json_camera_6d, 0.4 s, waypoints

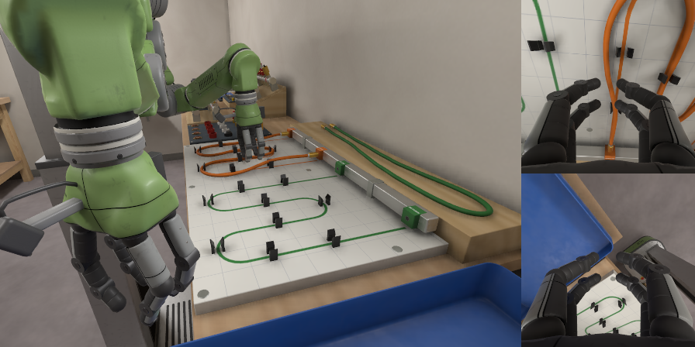R -119 121 288, 4 92 40, -92 -12 37, 24, tips 18 -20 147, 18 19 147, -18 20 147, -18 -20 147. L -26 -57 822, 9 91 41, -31 -37 88, 22, tips 19 19 146, 18 -19 147, -18 -19 146, -18 19 147. Base. Camera 299, -3 -92 -40
{"right": {"position": [-0.119, 0.121, 0.288], "rotation": [-0.387, 0.383, -0.839, -0.921, -0.124, 0.368], "gripper": 0.024, "thumb": [0.018, -0.020, 0.147], "index": [0.018, 0.019, 0.147], "middle": [-0.018, 0.020, 0.147], "ring": [-0.018, -0.020, 0.147]}, "left": {"position": [-0.026, -0.057, 0.822], "rotation": [-0.948, 0.203, -0.245, -0.306, -0.367, 0.879], "gripper": 0.022, "thumb": [0.019, 0.019, 0.146], "index": [0.018, -0.019, 0.147], "middle": [-0.018, -0.019, 0.146], "ring": [-0.018, 0.019, 0.147]}, "base": [0.000, 0.000, 0.000]}

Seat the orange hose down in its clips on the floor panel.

{"right": {"position": [-0.118, 0.121, 0.287], "rotation": [-0.387, 0.384, -0.838, -0.921, -0.122, 0.370], "gripper": 0.025, "thumb": [0.018, -0.020, 0.147], "index": [0.018, 0.020, 0.147], "middle": [-0.018, 0.020, 0.147], "ring": [-0.018, -0.020, 0.147]}, "left": {"position": [-0.080, -0.044, 0.803], "rotation": [-0.947, 0.198, -0.251, -0.310, -0.370, 0.876], "gripper": 0.023, "thumb": [0.019, 0.019, 0.146], "index": [0.018, -0.019, 0.147], "middle": [-0.018, -0.019, 0.147], "ring": [-0.018, 0.019, 0.147]}, "base": [0.000, 0.000, 0.000]}
